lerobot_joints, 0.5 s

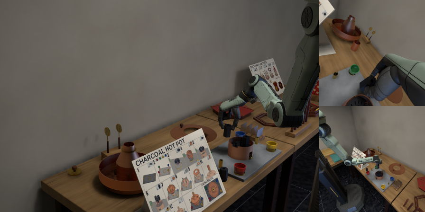R joints 23 15 86 34 -86 -66, 599 -86 184, 0 0 -100, 70 72 0, 17, tips 20 29 149, 21 77 150, 8 54 76, -14 52 67. Torso joints 794. Base. Camera -686 999 872, 83 -45 -34, -47 -88 2
{"j1.pos": 22.8, "j2.pos": 15.3, "j3.pos": 85.6, "j4.pos": 34.3, "j5.pos": -86.4, "j6.pos": -66.5, "grip.pos": 15, "thumb_x.pos": 20.2, "thumb_y.pos": 28.8, "thumb_z.pos": 148.7, "index_x.pos": 20.5, "index_y.pos": 76.9, "index_z.pos": 150.2, "middle_x.pos": 8.0, "middle_y.pos": 53.8, "middle_z.pos": 76.1, "ring_x.pos": -13.6, "ring_y.pos": 52.0, "ring_z.pos": 67.1, "t1.pos": 793.9, "forward.pos": 0.0, "left.pos": 0.0, "turn_left.pos": 0.0}

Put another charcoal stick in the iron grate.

{"j1.pos": 32.5, "j2.pos": 23.8, "j3.pos": 73.4, "j4.pos": 36.5, "j5.pos": -91.1, "j6.pos": -78.9, "grip.pos": 2, "thumb_x.pos": 21.4, "thumb_y.pos": 39.8, "thumb_z.pos": 146.6, "index_x.pos": 21.5, "index_y.pos": 66.8, "index_z.pos": 147.4, "middle_x.pos": 8.0, "middle_y.pos": 53.8, "middle_z.pos": 76.0, "ring_x.pos": -13.6, "ring_y.pos": 52.0, "ring_z.pos": 67.0, "t1.pos": 793.8, "forward.pos": -0.1, "left.pos": 0.0, "turn_left.pos": 0.0}
